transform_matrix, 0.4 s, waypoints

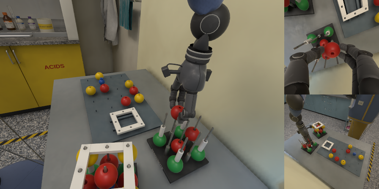R 886 -314 177, 0 0 -100, 37 93 0, 42, tips 0 -33 177, 15 32 178, -15 32 178. Base. Camera 628 -567 471, 34 74 -59, 93 -35 9
matrix: -0.931 0.365 0.003 0.886 0.365 0.931 -0.003 -0.314 -0.004 -0.002 -1.000 0.177; gripper: 0.042; thumb: 0.000 -0.033 0.177; index: 0.015 0.032 0.178; middle: -0.015 0.032 0.178
base: 0.000 0.000 0.000

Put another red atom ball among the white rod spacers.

matrix: -0.931 0.365 0.014 0.886 0.365 0.931 0.003 -0.314 -0.012 0.008 -1.000 0.109; gripper: 0.027; thumb: 0.000 -0.024 0.174; index: 0.015 0.025 0.176; middle: -0.015 0.024 0.177
